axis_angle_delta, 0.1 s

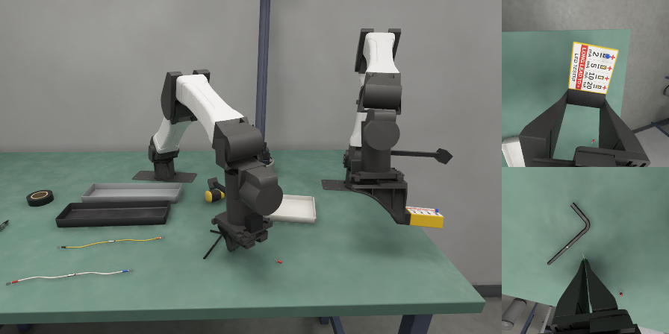R 402 -28 12, 4 3 -100, -70 71 -1, 4. L 356 320 94, 26 9 -96, 96 -14 24, 55. Camera 951 73 450, -91 -10 -41, -11 99 0

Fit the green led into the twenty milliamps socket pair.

right position: 0.0 0.0 0.0; rotation: -0.74 -0.65 0.18 0.1; gripper: 0.0
left position: 0.0 0.0 0.2; rotation: -0.15 -0.98 0.12 0.5; gripper: 4.5
